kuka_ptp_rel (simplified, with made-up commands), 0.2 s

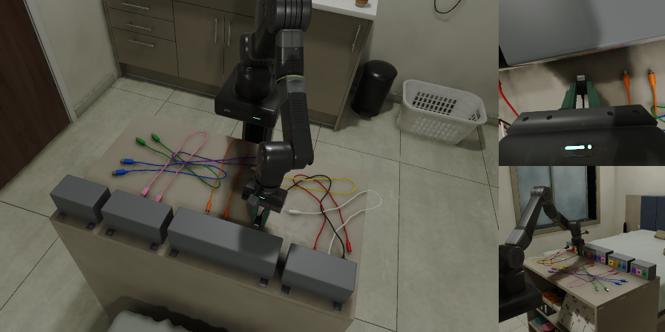R joints -26 55 68 -7 49 35, 667 203 903, 16 -2 -99, -9 -100 0, 19. Torso joints 487. Base. Camera 1232 287 1739, -66 -15 -74, -30 95 7

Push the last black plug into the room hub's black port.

PTP_REL {A1 0.20, A2 2.31, A3 -4.21, A4 0.91, A5 1.60, A6 -4.64}
GRIP(0.3)
